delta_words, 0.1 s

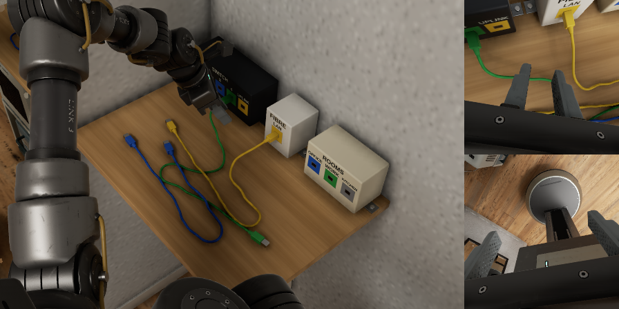R 34 638 211, 0 100 0, 2 0 -100, 110. L -4 889 948, 47 88 12, 24 0 -97, 28. Camera 1002, 1 73 68, 100 -2 0

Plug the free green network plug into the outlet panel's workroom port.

R right 0 tipaway 0 L right 11 near 59 cw 16 tipright 1
